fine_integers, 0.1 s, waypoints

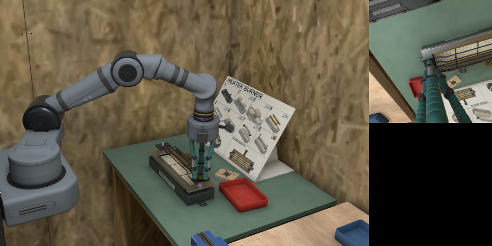R 560 -46 104, 0 0 -100, -45 89 0, 24. Base. Camera -110 -1090 826, 46 79 -40, 87 -49 3
55986,-4617,10360,-7284,30539,40,2421,0,0,0

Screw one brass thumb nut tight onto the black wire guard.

56041,-4670,10382,4296,31101,35,1546,-10,29,-1
